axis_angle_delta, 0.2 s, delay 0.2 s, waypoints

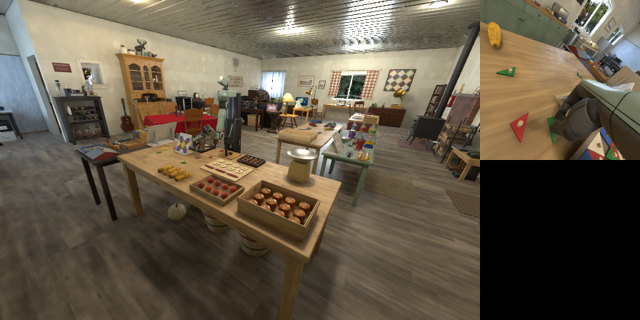R 647 93 86, 2 0 -100, 60 -80 2, 0, tips 19 43 149, 22 69 150, 8 53 81, -13 50 71. Base. Camera 1933 1595 756, -76 -53 -38, -59 81 3

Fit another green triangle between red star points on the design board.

position: -4.6 -3.1 -0.1; rotation: -0.05 0.21 0.98 4.6; thumb: 0.0 0.6 -0.2; index: 0.1 -0.6 -0.2; middle: 0.0 0.0 0.0; ring: 0.0 0.0 0.0
base: 0.0 0.0 0.0
